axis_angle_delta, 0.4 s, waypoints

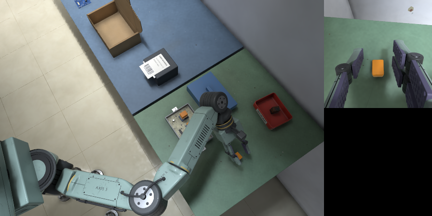R 853 -218 85, 15 -71 -69, -98 -20 0, 44. Base. Camera 583 -269 992, 9 36 -93, 90 -43 -8

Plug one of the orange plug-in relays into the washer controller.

position: -0.1 0.2 -4.5; rotation: 0.17 0.01 0.98 0.5
